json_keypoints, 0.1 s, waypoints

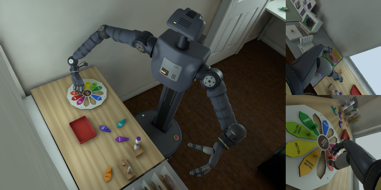R 369 -548 38, 35 -1 -94, 23 97 7, 23, tips 15 28 125, 23 66 125, 7 66 125, -10 40 66, -21 39 60. L 520 348 447, 42 -79 -45, -73 -59 35, 96, tips 15 12 123, 21 -106 124, 4 -106 125, -13 -107 122, -28 -104 102. Base. Camera 992 291 1317, -56 -28 -78, -57 81 12
{"right": {"points": [327.0, -547.0, 150.1, 364.2, -569.2, 36.2, 374.0, -527.6, 39.4], "thumb": [14.9, 27.8, 124.7], "index": [23.3, 65.5, 125.3], "middle": [6.5, 65.7, 125.4], "ring": [-9.9, 40.3, 65.6], "little": [-21.4, 39.4, 59.5]}, "left": {"points": [469.4, 442.7, 501.1, 477.8, 314.0, 467.3, 562.3, 382.5, 426.9], "thumb": [15.0, 12.0, 123.1], "index": [21.1, -105.6, 124.2], "middle": [4.0, -106.2, 125.3], "ring": [-12.6, -106.9, 121.5], "little": [-28.2, -104.4, 102.2]}, "base": [0.0, 0.0, 0.000]}

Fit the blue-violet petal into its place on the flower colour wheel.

{"right": {"points": [326.2, -543.4, 170.5, 364.5, -566.4, 57.1, 374.3, -524.7, 60.1], "thumb": [14.9, 27.5, 123.9], "index": [23.3, 66.1, 125.7], "middle": [6.5, 65.8, 125.3], "ring": [-10.0, 40.3, 64.9], "little": [-21.6, 39.5, 59.6]}, "left": {"points": [469.9, 443.1, 500.0, 478.3, 314.4, 466.3, 562.8, 382.8, 425.8]}}
